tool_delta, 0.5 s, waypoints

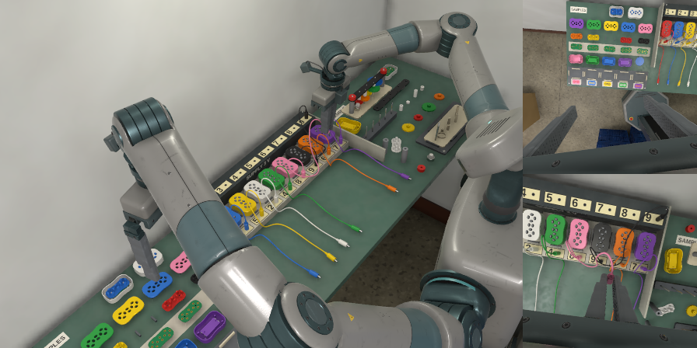R 127 1088 1287, -6 100 7, 63 -2 78, 11. L -196 742 589, 0 100 0, 48 0 88, 128. Base. Camera 1264, -5 70 71, 100 7 0

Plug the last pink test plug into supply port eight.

R619539517500541502489 L500500500 B500500500
